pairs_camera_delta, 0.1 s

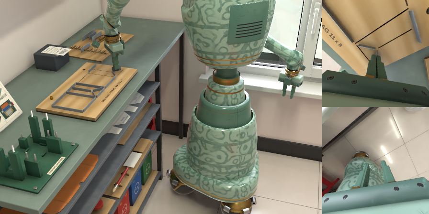R 658 -63 2201, 0 85 52, 78 32 -53, 30. L -196 -178 1856, 5 84 54, -44 -46 77, 1. Base. Camera 1652, -2 -85 -52

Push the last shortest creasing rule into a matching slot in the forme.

R: position x=+0 y=+0 z=+0 | L: position x=+0 y=+3 z=+2 grip=-1 | base forward=+0 left=+0 turn_left=+0.0
